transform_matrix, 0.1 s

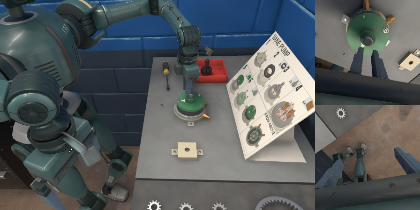R 385 -287 245, 0 0 -100, 0 -100 0, 110. L 471 214 128, 1 -1 -100, 56 -83 1, 18. Base. Camera 639 -440 636, -31 69 -66, 93 37 -6
right matrix: 1.000 -0.001 0.001 0.385 -0.001 -1.000 0.000 -0.287 0.001 0.000 -1.000 0.245; gripper: 0.110
left matrix: 0.828 0.560 0.008 0.471 0.560 -0.828 -0.006 0.214 0.004 0.009 -1.000 0.128; gripper: 0.018
base: 0.000 0.000 0.000

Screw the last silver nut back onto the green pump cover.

right matrix: 1.000 0.000 0.000 0.385 0.000 -1.000 0.000 -0.287 0.000 0.000 -1.000 0.245
left matrix: 0.468 0.884 0.004 0.436 0.884 -0.468 -0.012 0.218 -0.008 0.009 -1.000 0.126
